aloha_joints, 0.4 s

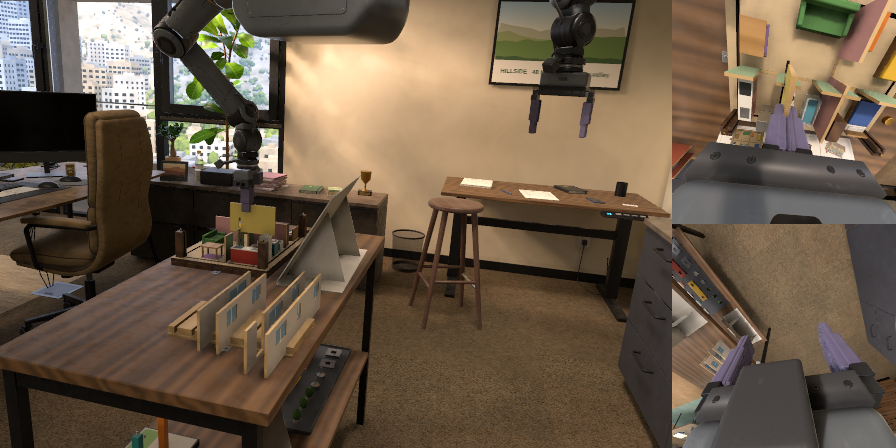R joints -34 127 9 125 -49 9 143, 367 -388 480, 0 0 -100, 0 -100 0, 94. L joints 24 70 -72 90 -43 -19 28, 292 462 172, 0 0 -100, 95 33 0, 5. Torso joints 767. Base. Camera -880 -625 544, 81 53 -25, 55 -83 5
[0.421, 1.213, -1.261, 1.574, -0.754, -0.326, 0.486, 0.05, -0.586, 2.213, 0.159, 2.185, -0.856, 0.154, 2.489, 1.00, 0.767, 0.000, 0.000, 0.000]

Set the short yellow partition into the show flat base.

[0.404, 1.152, -1.273, 1.481, -0.709, -0.315, 0.442, 0.00, -0.586, 2.213, 0.159, 2.185, -0.856, 0.155, 2.489, 1.00, 0.767, 0.000, 0.000, 0.000]
